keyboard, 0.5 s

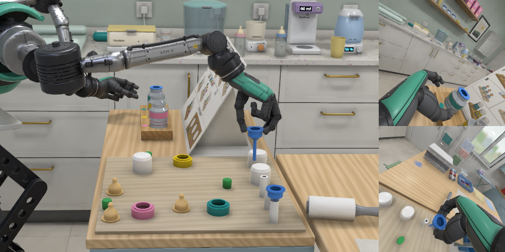R 162 457 1373, 1 100 0, 100 -1 -6, 34, tips 15 21 125, 24 70 126, 7 70 126, -10 40 61, -21 40 55. L -167 553 1987, 93 36 9, 10 1 -100, 66, tips 15 -6 124, 24 -87 126, 6 -87 125, -10 -40 66, -22 -39 60. Base. Camera 642, 1 32 95, 100 -2 0

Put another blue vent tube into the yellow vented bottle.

R> a50 r8 w107 x3 thumb 0 -1 0 middle 0 1 0 ring 0 1 1 little -1 0 1
